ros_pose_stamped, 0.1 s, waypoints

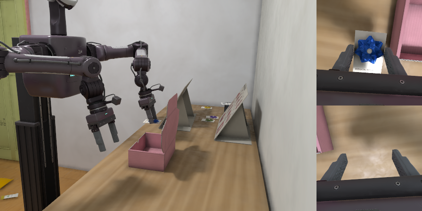R 424 -277 150, 31 -3 -95, -9 -100 0, 85. L 468 150 127, 29 3 -96, 1 -100 -3, 57. Base. Camera 818 -1105 503, -24 94 -23, 97 25 2
right_pose: {position: {x: 0.4242, y: -0.2771, z: 0.1502}, orientation: {x: 0.987, y: -0.046, z: 0.157, w: 0.007}}
right_gripper: {position: 0.0847}
left_pose: {position: {x: 0.4678, y: 0.1495, z: 0.1272}, orientation: {x: -0.989, y: -0.003, z: -0.146, w: 0.016}}
left_gripper: {position: 0.0571}
base: {forward: 0.0000, left: 0.0000, turn_left: 0.000}

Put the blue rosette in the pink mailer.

right_pose: {position: {x: 0.4242, y: -0.2770, z: 0.1506}, orientation: {x: 0.987, y: -0.045, z: 0.157, w: 0.007}}
left_pose: {position: {x: 0.5162, y: 0.0549, z: 0.1103}, orientation: {x: -0.989, y: -0.002, z: -0.146, w: 0.014}}
left_gripper: {position: 0.0551}
base: {forward: 0.0001, left: -0.0008, turn_left: 0.000}
